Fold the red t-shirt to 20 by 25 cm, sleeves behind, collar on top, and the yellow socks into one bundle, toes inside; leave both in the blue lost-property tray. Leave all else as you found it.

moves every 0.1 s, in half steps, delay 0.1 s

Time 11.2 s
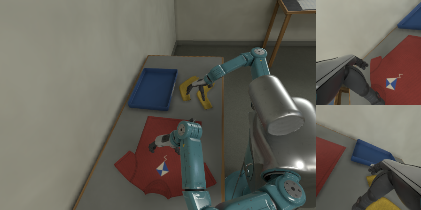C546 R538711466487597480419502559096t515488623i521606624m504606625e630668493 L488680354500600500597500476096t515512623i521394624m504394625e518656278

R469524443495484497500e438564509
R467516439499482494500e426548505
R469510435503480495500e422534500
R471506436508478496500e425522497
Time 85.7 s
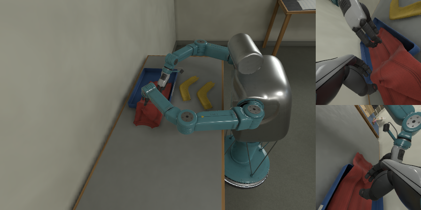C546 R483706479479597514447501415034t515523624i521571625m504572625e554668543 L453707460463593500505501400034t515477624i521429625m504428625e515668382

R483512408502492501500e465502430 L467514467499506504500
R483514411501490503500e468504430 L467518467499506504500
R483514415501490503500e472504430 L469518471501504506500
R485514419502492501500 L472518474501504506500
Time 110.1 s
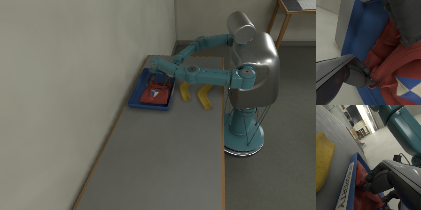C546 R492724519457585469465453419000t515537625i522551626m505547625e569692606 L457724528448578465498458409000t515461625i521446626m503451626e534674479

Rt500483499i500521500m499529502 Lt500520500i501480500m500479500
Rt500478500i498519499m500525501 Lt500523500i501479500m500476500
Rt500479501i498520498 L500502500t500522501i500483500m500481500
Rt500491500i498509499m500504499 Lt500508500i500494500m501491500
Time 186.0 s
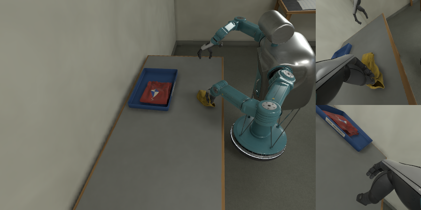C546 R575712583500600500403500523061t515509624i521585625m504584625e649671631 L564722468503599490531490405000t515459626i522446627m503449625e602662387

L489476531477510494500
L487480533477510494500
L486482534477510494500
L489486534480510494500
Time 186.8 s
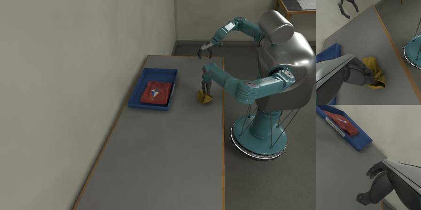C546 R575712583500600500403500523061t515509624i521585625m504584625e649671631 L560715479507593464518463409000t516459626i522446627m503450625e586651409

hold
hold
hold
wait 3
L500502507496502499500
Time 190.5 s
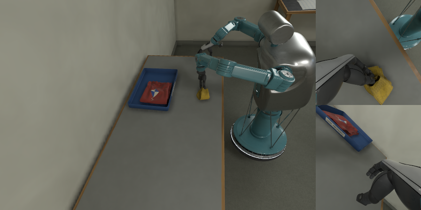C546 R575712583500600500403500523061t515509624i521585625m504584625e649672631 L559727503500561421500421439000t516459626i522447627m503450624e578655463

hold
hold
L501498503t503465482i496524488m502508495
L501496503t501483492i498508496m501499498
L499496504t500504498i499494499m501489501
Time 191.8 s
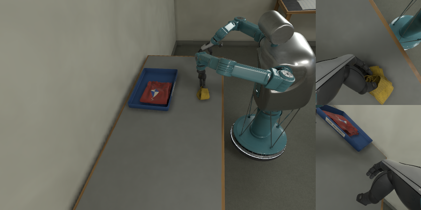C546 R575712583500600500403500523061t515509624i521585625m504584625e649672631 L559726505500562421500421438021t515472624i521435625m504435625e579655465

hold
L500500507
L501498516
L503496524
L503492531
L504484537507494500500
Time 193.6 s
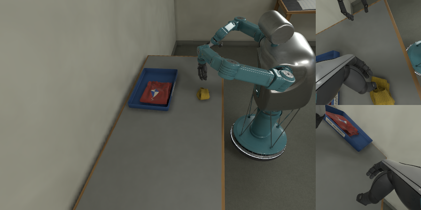C546 R575712583500600500403500523061t515509624i521585625m504584625e649672631 L561712514516586451528449419021t515471624i521435625m504435625e578649448

L500496493506492502500
L501498496
hold
hold
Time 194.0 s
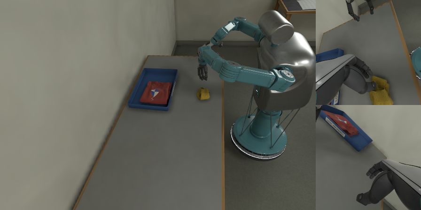C546 R575712583500600500403500523061t515509624i521585625m504584625e649672631 L561711513517588456533452418021t515471624i521435625m504435625e578648445

hold
L499500497502496501500t500506500i500494500m500494500
L499500494503494502500t500512500i500488500m500488500
L498500492507490505500t500516500i500484500m500484500
L497500491507486505500t500518500i500482500m500483500e504490476
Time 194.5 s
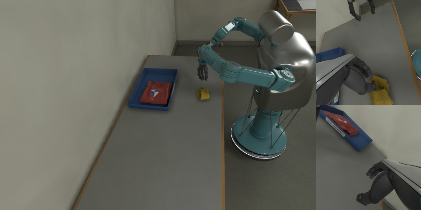C546 R575712583500600500403500523061t515509624i521585625m504584625e649672631 L561711512518589458536454419037t515479624i521427626m504427625e578648443

L496500488508482506500t500518500i500482500m500482500e506486473
L496500485508478506500t500519500i500483500m500482500
L497498483510478507500t501516500i500486500m500482500
L496500485510478507500t500514498i500490499m500486500
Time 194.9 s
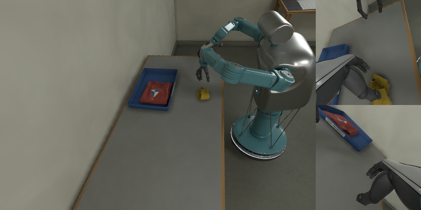C546 R575712583500600500403500523061t515509624i521585625m504584625e649672631 L560711510519592466549461422082t515502625i521404626m504404625e579646436

L496500485510478507500i500492498m500492500
L496500485509478508500
L496498485509480508500
L497498486510480507500i500497499
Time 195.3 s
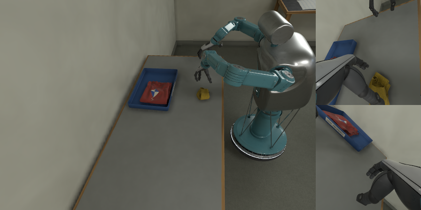C546 R575712583500600500403500523061t515509624i521585625m504584625e649672631 L559711507519595476563470428096t515512623i521397625m504394625e581644430

L497500483508478506500
L497500483508478506500
L496500485509478508500
L496500485508478510500
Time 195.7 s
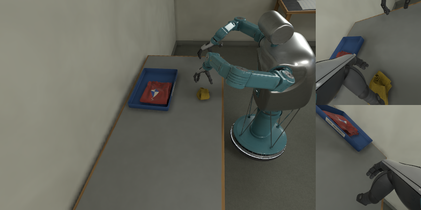C546 R575712583500600500403500523061t515509624i521585625m504584625e649672631 L558711504517597485575477437096t515512623i521396625m504394625e582644425

L499502484506480509500e510488485
L499504484506480509500
L499506484505478511500
L497510483505478511500
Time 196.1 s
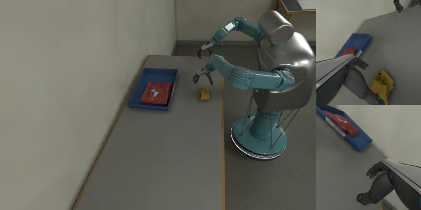C546 R575712583500600500403500523061t515509624i521585625m504584625e649672631 L558711501512599492585486449096t515512623i521396625m504394625e584642421

L496512485505478511500
L497514486505478511500
L499518487505478511500
L500520490503480509500
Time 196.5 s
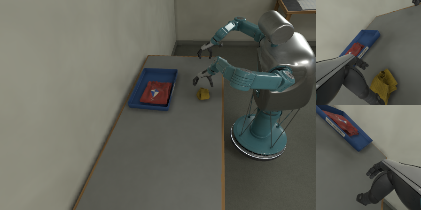C546 R575712583500600500403500523061t515509624i521585625m504584625e649672631 L557714498505600498593494463096t515512623i521396625m504394625e584643420

L500528493503482507500
L501534496502486504500
L499532497501490503500e491510513
L499526497501492503500
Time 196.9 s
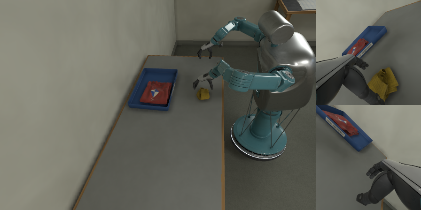C546 R575712583500600500403500523061t515509624i521585625m504584625e649672631 L557720497501600500597499475096t515512623i521396625m504394625e582646422

L500514500
hold
hold
hold
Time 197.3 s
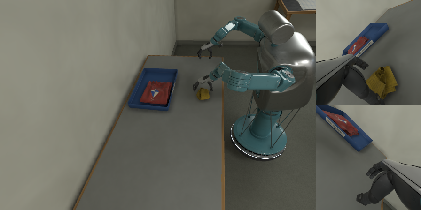C546 R575712583500600500403500523061t515509624i521585625m504584625e649672631 L557723497500600500597500477096t515512623i521396625m504394625e582646423

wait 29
L500502500
L500506500
L500514500
L500522500
L500528500
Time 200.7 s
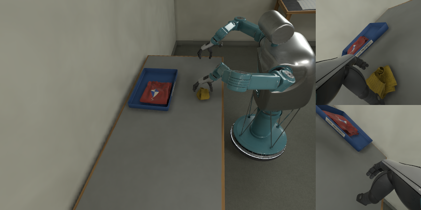C546 R575712583500600500403500523061t515509624i521585625m504584625e649672631 L557725497500600500597500477096t515512623i521396625m504394625e581648423

L500532500
L500532500
L500524500
L500518500
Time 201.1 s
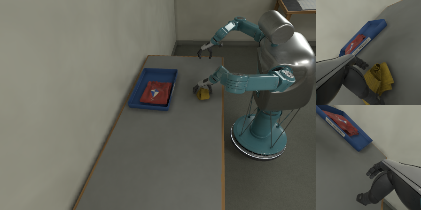C546 R575712583500600500403500523061t515509624i521585625m504584625e649672631 L557731497500600500597500477096t515512623i521396625m504394625e580652424

hold
hold
hold
hold
Lt500489502i500505501m500504500
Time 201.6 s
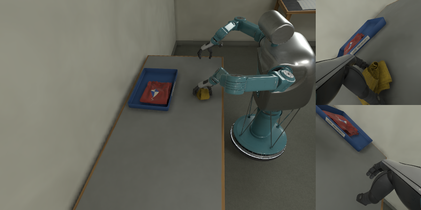C546 R575712583500600500403500523061t515509624i521585625m504584625e649672631 L557733497500600500597500477096t515512623i521396625m504394625e579653425

Lt500484502i500510501m500510500
Lt500483501i500511500m500512500
Lt500488500m500512500
Lt500489500i500507499m500512500
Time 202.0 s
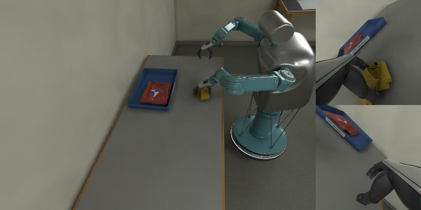C546 R575712583500600500403500523061t515509624i521585625m504584625e649672631 L557733497500600500597500477073t515495624i521408626m504406625e579653425

Lt500487500i500511500m500512500
Lt500485500i500512500m500512500
Li500512500m500512500
Lt500493500i500512500m500512500
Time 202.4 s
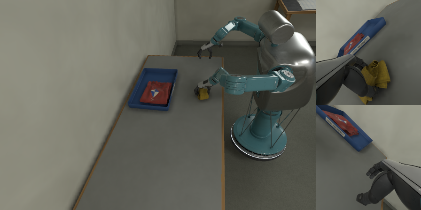C546 R575712583500600500403500523061t515509624i521585625m504584625e649672631 L557733497500600500597500477045t515480624i521421625m504420625e579653425

Lt500498500i500505500m500505500
Lt500498500i500505500m500505500
Lt501492498i500506499m500503499
Lt502479494i499515496m500508497
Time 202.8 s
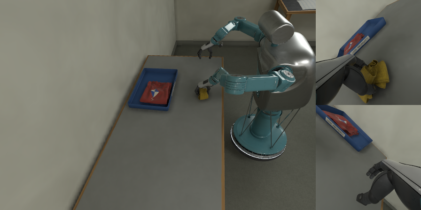C546 R575712583500600500403500523061t515509624i521585625m504584625e649672631 L557733497500600500597500477033t515477624i521429625m504428625e579653425

Lt503470490i499521494m500511497
Lt502479493i500514496
Lt500492498i500506499m500505500
Lt500498501i500504500m500501501
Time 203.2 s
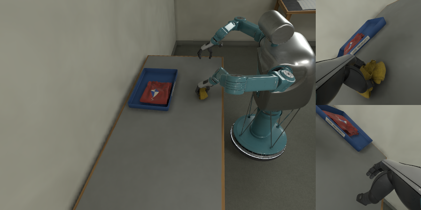C546 R575712583500600500403500523061t515509624i521585625m504584625e649672631 L557733497500600500597500477011t516463622i521438624m504436624e579653425

Lt499501501i500502500
Lt499502501i500502500
Lt499502501
Lt499502501i500500501m500501501
Lt499503501m500500501
hold
Lm500501500
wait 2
Lt500495499i500503499m500502500
Lt501484495i500510496m500505498
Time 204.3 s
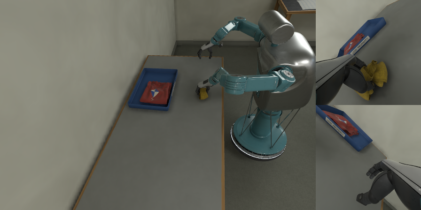C546 R575712583500600500403500523061t515509624i521585625m504584625e649672631 L557733497500600500597500477015t515468624i521438625m504437625e579653425

Lt503473489i499518493m500509496
Lt503471487i499519492m500510496
Lt503473487
Li499519492m501508497
Lt503472487i499520492m501509497
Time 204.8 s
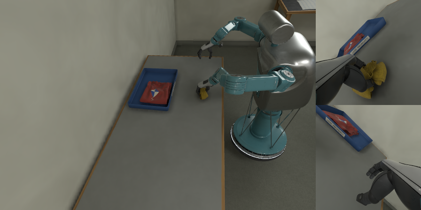C546 R575712583500600500403500523061t515509624i521585625m504584625e649672631 L557733497500600500597500477006t516462623i521441624m504441624e579653425

hold
Lm500509496
Lt503471486i500522491m500510496
hold
L499496497
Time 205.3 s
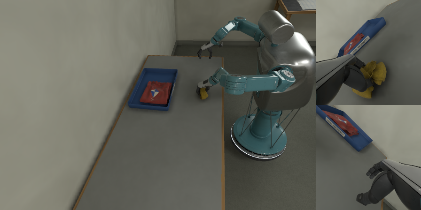C546 R575712583500600500403500523061t515509624i521585625m504584625e649672631 L557733497500600500597500477006t516462623i521441625m504442624e579653425

L501488498t503470486m501510496e504484501
L500476500
L499464502t503469485m500511495
L498458503498504499500i497522490m500511495
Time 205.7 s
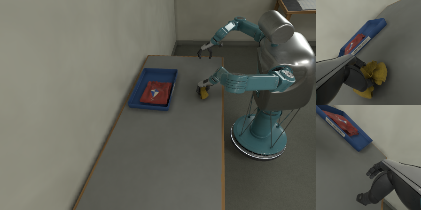C546 R575712583500600500403500523061t515509624i521585625m504584625e649671631 L557729497500600500597500477006t517463623i522442625m505442625e581649424

L497454505498508499500
L495454511500514500500
L490454518500516500500
L489460524500516500500i493520491
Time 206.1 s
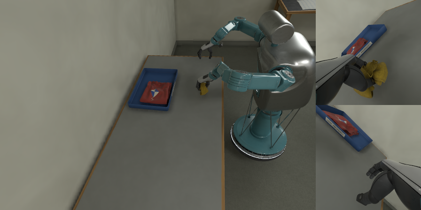C546 R575712583500600500403500523061t515509624i521585625m504584625e649671631 L556720498500600500595500470005t518463623i527443625m504442625e583645422

L486464527500514500500e505480511
L490474522500510500500e503486514
L492480516500508500500t501468484m500511495e502490511
L494490508
